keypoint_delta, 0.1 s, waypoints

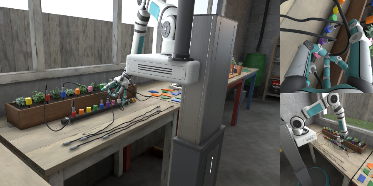R -163 368 1282, -53 78 -33, -53 0 85, 10, tips 0 -12 132, 90 -29 145, 6 11 133, -7 11 134, -89 -29 145. Base. Camera 455, 1 25 97, 100 -5 0

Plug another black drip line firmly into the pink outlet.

R506518502484491505494490489t500507495i500500500m497493496r504492494l500500500 B500500500
